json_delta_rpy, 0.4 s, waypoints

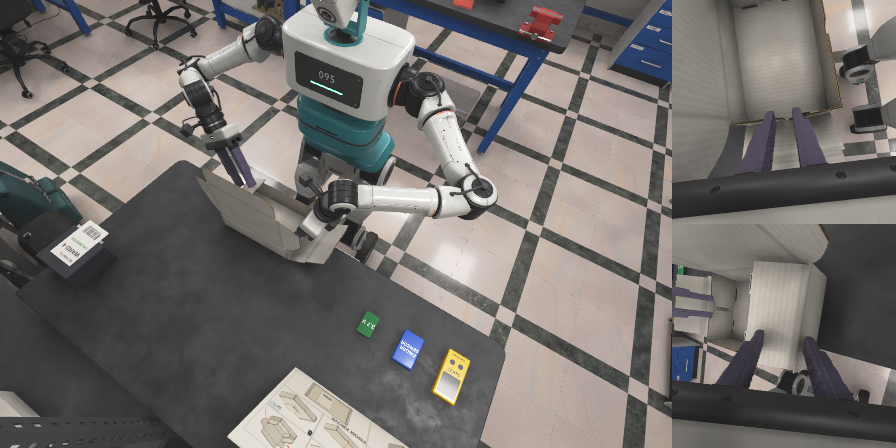R 407 -118 91, 21 57 -80, 0 -81 -58, 55. L 442 107 71, 1 -42 -91, -100 1 -2, 24. Base. Camera 809 376 847, -48 -22 -85, -50 86 6

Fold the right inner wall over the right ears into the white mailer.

{"right": {"position": {"x": 8.7, "y": 10.2, "z": -27.6}, "rotation": {"roll": -30.1, "pitch": -5.4, "yaw": -1.2}, "grip": 0.34}, "left": {"position": {"x": -0.6, "y": 1.5, "z": -11.0}, "rotation": {"roll": 0.7, "pitch": 0.9, "yaw": 0.1}, "grip": 0.19}, "base": {"forward": 0.2, "left": 0.1, "turn_left": 0.0}}
